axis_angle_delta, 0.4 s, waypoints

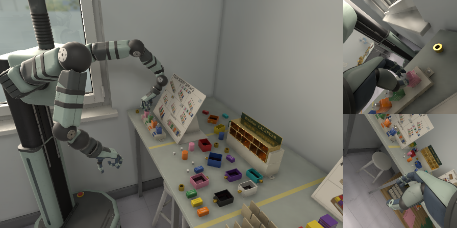R 383 -239 100, 0 -1 -100, 74 68 -1, 48, tips 13 9 105, 20 69 105, 6 70 105, -8 33 55. L 392 349 80, 0 -1 -100, 84 54 -1, 12, tips 12 -26 104, 20 -52 106, 6 -50 105, -9 -36 47. Base. Camera 710 -904 708, -11 88 -46, 99 14 2

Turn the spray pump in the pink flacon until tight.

right position: 0.0 0.0 0.0; gripper: 4.8; thumb: 0.0 0.0 0.0; index: 0.0 -0.1 0.0; middle: 0.0 0.0 0.0; ring: 0.0 0.0 0.0
left position: 0.1 0.0 0.1; rotation: 0.72 0.34 0.61 0.2; gripper: 1.2; thumb: 0.0 -0.1 0.0; index: 0.0 -0.1 0.0; middle: 0.0 0.0 0.0; ring: 0.0 0.0 0.0
base: 0.0 0.0 0.0
